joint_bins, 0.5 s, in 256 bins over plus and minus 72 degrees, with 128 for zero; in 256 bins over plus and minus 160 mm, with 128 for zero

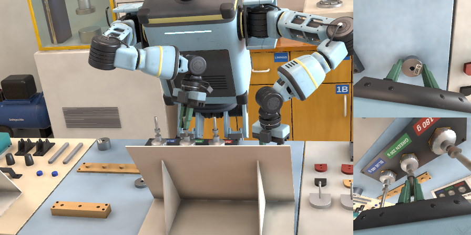R joints 116 0 -109 123 -111 93 -31, 332 -2 111, 39 -17 -90, 40 91 0, 9. L joints 113 60 -122 119 -106 63 -140, 386 299 16, 0 0 -100, 39 92 0, 49. Torso joints 448. Base. Camera 1884 471 862, -87 -28 -41, -25 96 -12

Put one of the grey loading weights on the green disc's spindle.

128 128 129 128 129 128 128 70 133 129 131 133 133 134 134 91 129 128 128 128
